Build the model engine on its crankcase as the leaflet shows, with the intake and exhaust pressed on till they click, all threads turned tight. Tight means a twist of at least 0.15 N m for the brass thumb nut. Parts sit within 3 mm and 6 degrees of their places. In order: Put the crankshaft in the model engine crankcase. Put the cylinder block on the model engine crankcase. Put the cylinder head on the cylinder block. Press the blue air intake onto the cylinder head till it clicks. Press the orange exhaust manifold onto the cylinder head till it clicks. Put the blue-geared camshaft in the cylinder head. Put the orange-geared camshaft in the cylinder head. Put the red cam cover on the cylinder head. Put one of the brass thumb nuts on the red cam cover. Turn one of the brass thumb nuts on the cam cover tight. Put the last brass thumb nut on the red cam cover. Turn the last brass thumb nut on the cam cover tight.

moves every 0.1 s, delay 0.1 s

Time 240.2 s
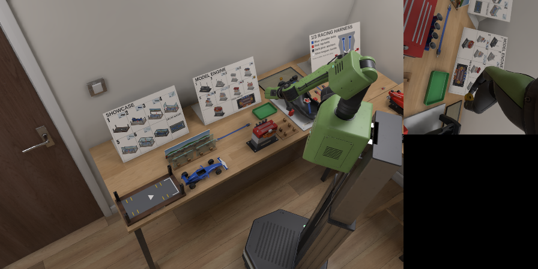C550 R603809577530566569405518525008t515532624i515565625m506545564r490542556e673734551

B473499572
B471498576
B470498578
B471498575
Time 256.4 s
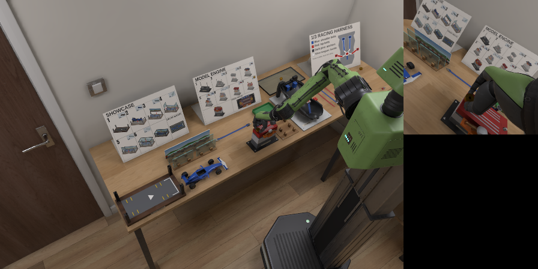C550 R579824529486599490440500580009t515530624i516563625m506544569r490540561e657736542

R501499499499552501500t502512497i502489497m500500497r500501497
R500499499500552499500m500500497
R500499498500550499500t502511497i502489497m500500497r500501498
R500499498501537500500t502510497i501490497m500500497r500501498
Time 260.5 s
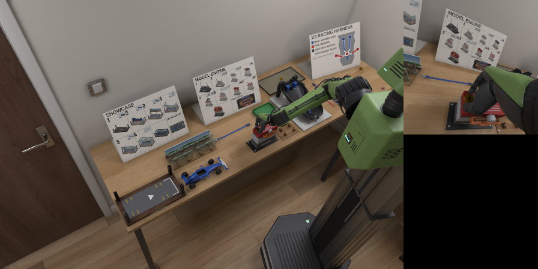C550 R579824529481598495471500596015t516526624i516567625m507544565r490542558e659754531

R497500498505447493500
R497500497509448491500t500499500i499501500m500500505r500499504
R499500497512451491500t500504500i499496500m499500508r500499507
R500499498511465494500t500505499i499496499m499500506
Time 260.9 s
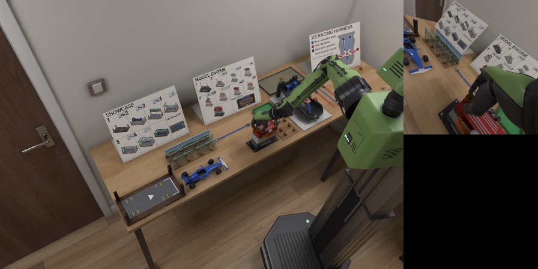C550 R579824528497600496412499547016t515525624i516568625m507543569r490540561e655732545

R500499499508481497500t501517496i502484496m500500501r500500501
R500500500501497500500t500503499i500496499m500500501r500500501
R500500501495512502500t501512497i502488497m500500499r500501499
R501500502489529505500t501521493i503479492m500500497r500500497
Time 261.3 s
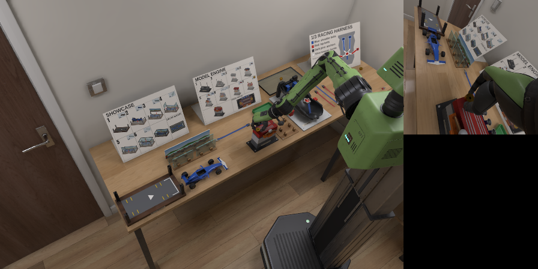C550 R579824528501600503404500528010t515529624i515564625m506543573r490540565e652728547

R502500502487543508500t502524492i504476491r500500497
R502500501489550509500i503478492m500500497r500500497
R503500500493551508500t504521493i503481493m500500497r500500497
R502500499497552505500t504518494i502484494m500500497
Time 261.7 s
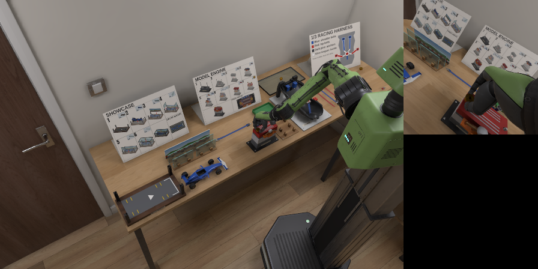C550 R579824529486599490440500580008t513530624i515562625m506543569r490540562e657737542

R501499499500553501500t503514496i502486496m500500497r500500497
R500499499500553499500t503511497i502489497m500500497r500501497
R500500498500550499500t502510497i501490497m500500497
R500500498500537499500t502508498i501492498
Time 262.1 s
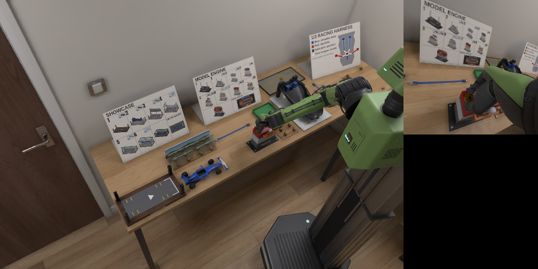C550 R579824529480598502516501599008t515530624i515563625m506544565r490541558e656761525

R500499499501522500500t502506499i501493498m500501498r500501499
R501499500501510501500
Ri501491498m500501499r499501499
Rr499501499
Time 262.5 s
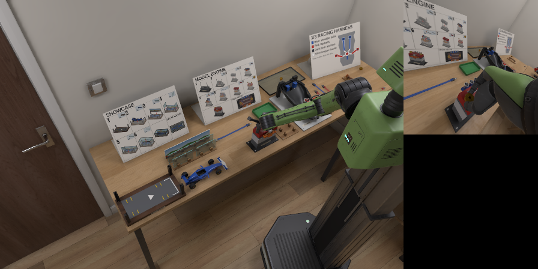C550 R579824528481598509544500590009t515530624i515564625m507544563r490542556e648768518

hold
R500500500500499499500t501505499i501494499
R500500500500493499500t500502500i500498500
R500500501499484499500t500499500i500501500
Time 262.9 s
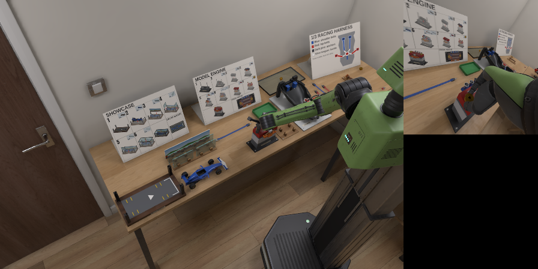C550 R579824528482598508542500591010t515530624i515564626m507545563r489543556e648768518

R500500502499468499500t500498500i500502500
R500500502500454500500t500497500i500503500
R500500502500449501500t500497500i500503500
R500500501500448500500
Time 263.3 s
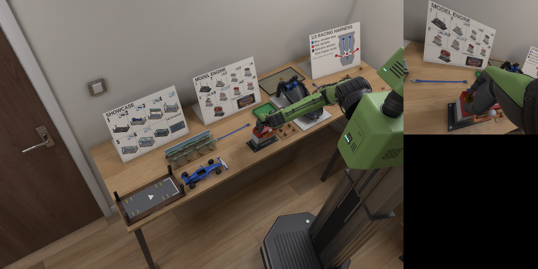C550 R579824529481598498490500599014t515526624i515567626m507545563r489543556e657759527

R499500499501447497500
R497500498504447494500i500501500m500500502r500499502
R496500497509448491500m500499506r501498506
R498499497513452492500t499505500i500495500m500499511r501498510
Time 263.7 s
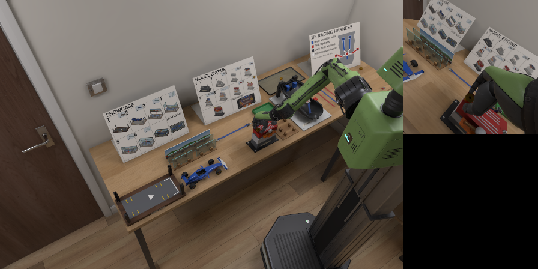C550 R579824529493599492422499563017t516525624i515569626m507545564r489542557e657736543

R499499498511465494500t500509498i501490498
R500500499508481497500t500503500i500496500
R500500500501498500500t500507498i501492498r500500501
R500500501494512502500t500513497i502487496m500500497r500500497
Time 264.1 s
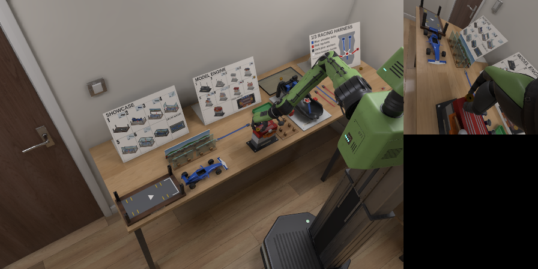C550 R579824528501600506403500524011t516528624i515565626m507544574r490541566e652728546

R501500502489529505500t500513496
R502500502487543507500m500500497r500500497
R503499502490550509500t502511497i501490497m500500497r500500497
R503499501494552508500t503510498m500500497
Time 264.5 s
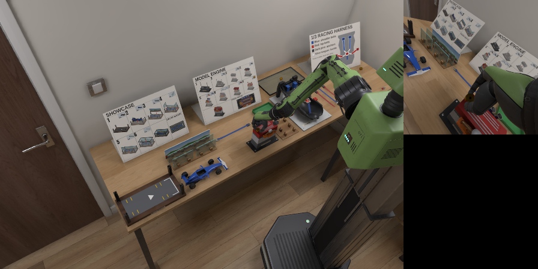C550 R579824529491599491426500567009t514529624i516563625m507544570r490541562e655732545

R502500499497552505500m500500497r500500497
R501500498499552501500t502510498i501491498m500500497r500500497
R500499499500552499500t501508498i501492498m500500497
R500499498500550499500t501507498i501492498m500500497r500501498
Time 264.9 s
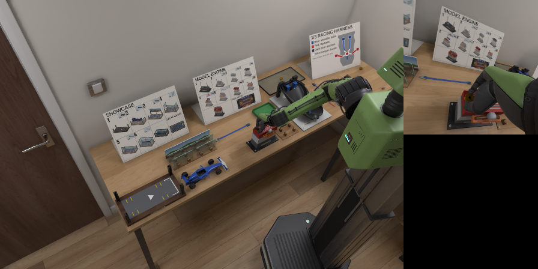C550 R579824529480598498496501600009t515530624i515564625m507544567r490541559e659755530

R500499498501537499500t501505499i501494498m500501498
R500499499501521500500t501503500i500496499
R501499501500503500500t501500500i500497499m500500501
R501500502500487499500t500499500i500499500r500499501
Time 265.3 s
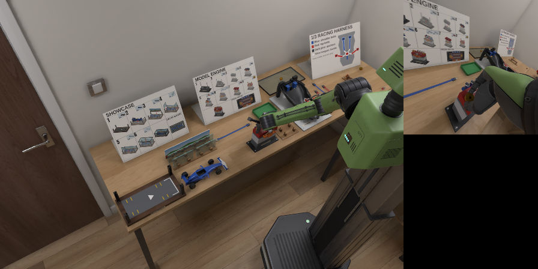C550 R579824528482598508541500591010t515530624i515565626m507545564r490542557e649768518

R501500503500468499500t500497500i500501500
R500499503500454500500t499497500i500503500
R500500502501448500500t499497500i500503500
R500500501500446500500
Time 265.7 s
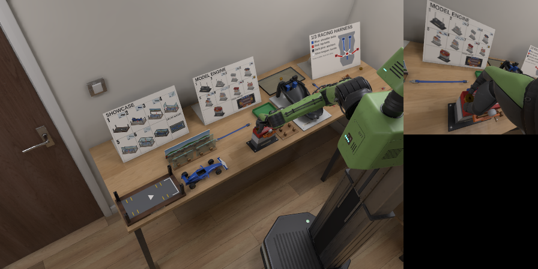C550 R579824529481598498491500600014t515527624i515567626m507544565r490541558e657759526

R499500500501446497500t500499500i500502500m500500501r500500501
R497500498504447493500m500500502
R497500497509448491500m500499505r500500504
R498499497513452492500t500505500i500495500m499500508r500500507
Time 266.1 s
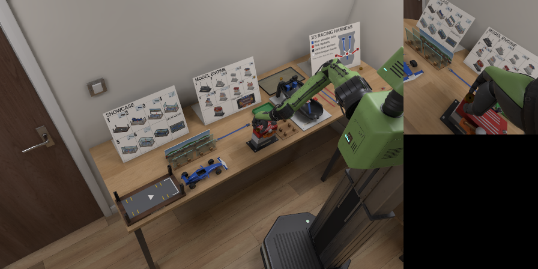C550 R579824529493599492423499563016t515525624i515569626m507544567r490541559e657736543

R499499498511464494500t501505499i501494499
R500500499507480497500t502517495i502483495m500500501r500500501
R500500500501497500500t500504499i500495499m500500501r500500501
R500500501495512502500t500510497i501489497m500500498r500500498
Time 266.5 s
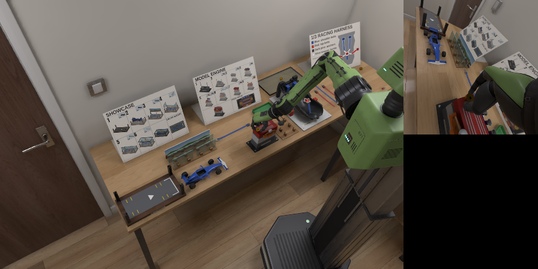C550 R579824528501600505403500524009t516530624i516564625m506543573r490541564e652728547

R501500502490529505500t501518494i503482494m500500497r500500497
R502500502487543507500t502522492i504479492
R502499502489550509500t502518494i502483494m500500497r500500497
R502499501493552508500t503513497i500488496m500500497r500500497
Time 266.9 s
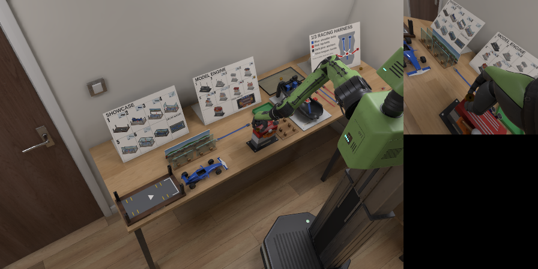C550 R579824529492599491426500567008t514530623i518563625m506543570r490540562e655732544

R502500500498552504500t504515496i500487496m500500497
R501499499500552500500i502486496m500500497r500501497
R500499499500552499500t502512497i501490497m500500497
R500499499500550499500m500500497r500501498
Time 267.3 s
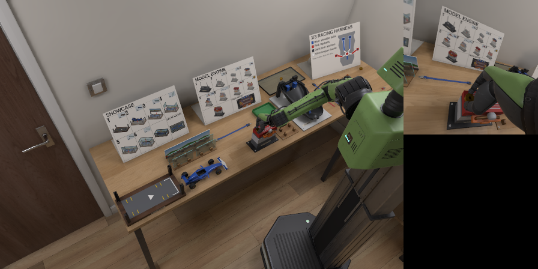C550 R579824528481598499496500600008t515531624i516563625m506544566r490541558e659756530

R501499499501537500500t502511497r499501498
R501499499501522501500t502509497i502490497m500501498
R501499500501510501500t502507498i502490497r500501499
R501499500500503500500m500501499
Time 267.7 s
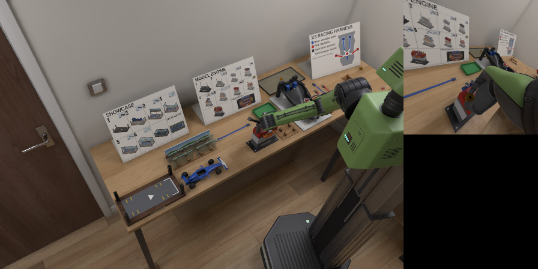C550 R579824528481598508543501590008t515531624i516565625m507544563r489542556e649768518

Rt501508498i501489497r500501500
Rt501511497i501487496
R501499500500498500500t501509498i501490497
R501499501500492499500t501503499i501497499
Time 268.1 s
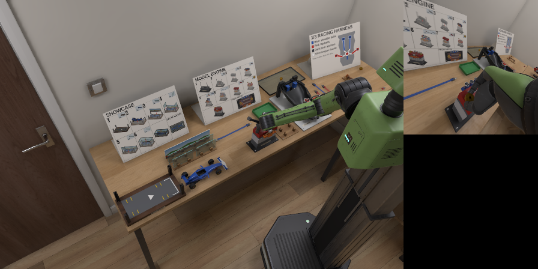C550 R579824528482598508544500590009t515531624i515564625m507545563r490543556e648769517

R501499501500483498500t501499500i501501500r500499500
R500500502500468499500t500498500i500502500
R500500502500455500500t499497500i500503500
R501500502500448500500t499498500i500502500
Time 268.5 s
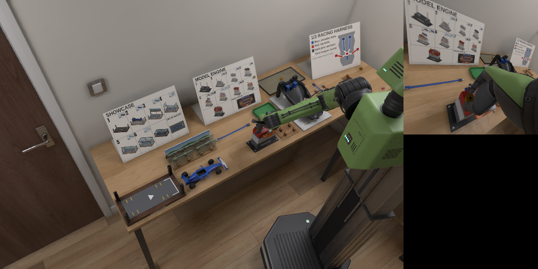C550 R579824529481598502510500600012t516528624i516566625m507545563r490543556e653764522

R500500502500446500500
R499500500501447497500
R498500498504448494500
R497500497509448492500t500499500m500499502r500500501
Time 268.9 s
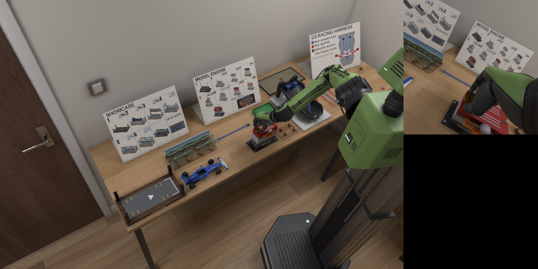C550 R579824529488599491436499577015t515526624i516568625m507545563r490542556e659741539

R498500498512452492500t500504500i499498500m500499512r500498510
R500499498511465494500i499497500
R500499499508480497500
R500500500501497500500t500503499m500500502
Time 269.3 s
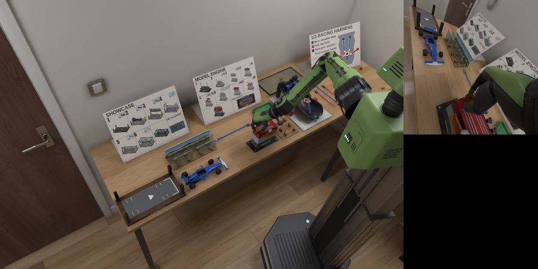C550 R579824528501600504404500527011t516528624i515566625m507543573r490540565e652728546

R500500501495512502500t500510497i501491497m500500498r500500498
R500500502490529505500t500509497m500500497r500500497
R501500502487543508500t500510498i501491498m500500497
R502499501489550509500t502512497i502491498m500500497r500500497
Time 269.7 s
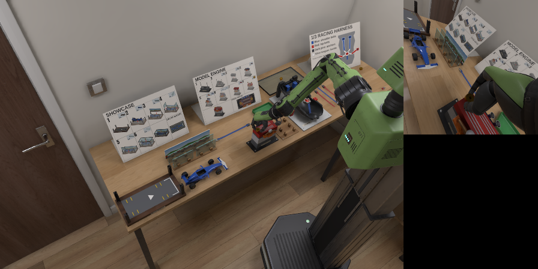C550 R579825529496600495414500552009t514529624i515563624m507544572r490540563e654730546

R503499500493552508500t503516496i502487497m500500497r500500497
R502500500498552504500t503517495i502486496m500500497
R500499499500552500500t503518495i502484495m500500497r500501497
R500499499500552499500t502514496i501488496m500500497
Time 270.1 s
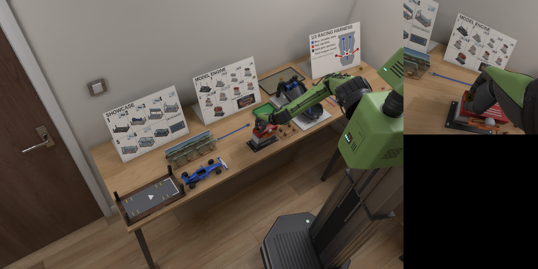C550 R579824529481598495476500597008t515530624i516563625m507544568r490540560e660749534

R500500499500549499500t503512497i501490497m500500497r500501497
R500499499501537500500t503511497i501491497m500500497
R501499499501521501500t502507498i501493498
R501500501500503500500t500502499i500497499m500500501r500500501
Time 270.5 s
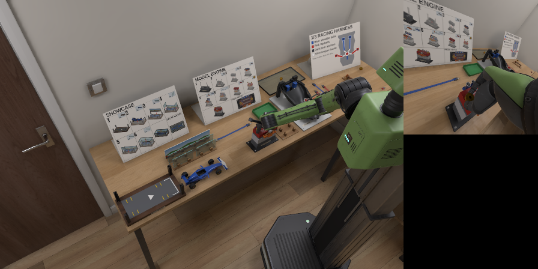C550 R579824528482598507538501592008t515532624i515565625m507544565r490542557e650767519

R501500502500487498500t499498500i500499500
R501499503500469499500t499497500i500501500
R500499503500455500500t499497500i500502500m500500501
R501500502500448500500t499497500i500503500
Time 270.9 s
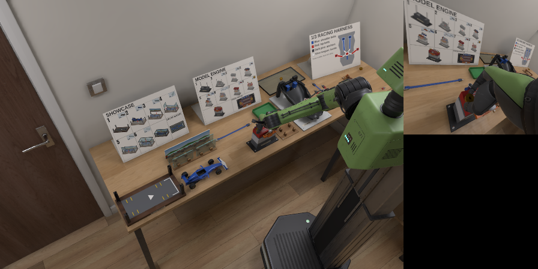C550 R579824529481598502510500599012t515528624i515566625m507544566r490542558e653764522

R500500501500446500500t500498500i500502500
R499500500501446497500t500499500
R498500499504447494500m500500501r500500501
R497500497509449492500m500500504r500499504
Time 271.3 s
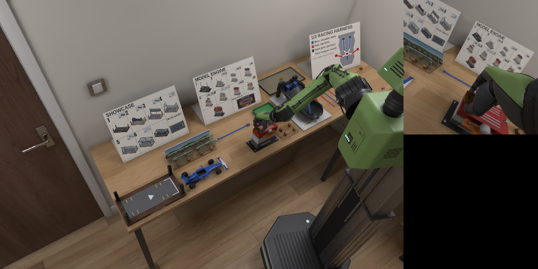C550 R579824529488599491436499577015t514526624i515568625m507544566r490542558e659741540

R498500497512452492500t501504500i500496500m499500508r500499508
R500500498511465494500t501505499i501495499r500499506
R500499499508480497500t502516496i502484496m499500502r500500502
R500499500501497500500t500503499i500497499m500500501r500500501
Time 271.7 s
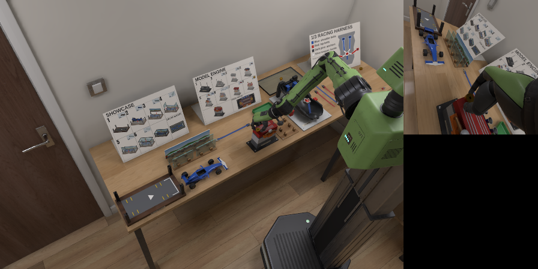C550 R579825528501600504404500527011t515529624i516565625m506543574r490540565e653728546

R500500501494512502500t501513497i502487497m500500498r500500499
R500500502490530505500t502523492i504478491m500500497r500500497
R502500502488543507500t502527490i504475489
R503499501489549509500t503526491i503478491m500500497r500500497
